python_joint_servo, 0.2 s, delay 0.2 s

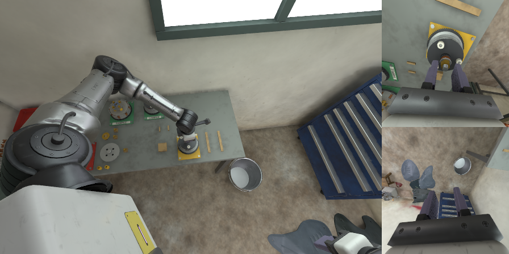R joints 98 56 -105 129 -92 80 -98, 400 -230 429, 0 0 -100, 16 99 1, 35. L joints 43 58 -89 109 51 -64 -144, 359 304 133, 0 0 -100, -40 -92 0, 31. Torso joints 572. Base. Head 54 65. Camera 195 49 899, 25 34 -91, 81 -58 0
right.servo_j([1.714, 0.978, -1.834, 2.253, -1.603, 1.403, -1.708])
right.gripper.move(0.035)
left.servo_j([0.757, 1.016, -1.545, 1.904, 0.894, -1.111, -2.509])
left.gripper.move(0.031)
torso.move(0.572)
base.move(0.000, 0.000, 0.000)
head.move(0.950, 1.136)

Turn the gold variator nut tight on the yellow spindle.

left.servo_j([0.789, 1.065, -1.527, 2.076, 0.898, -1.215, -2.429])
left.gripper.move(0.060)
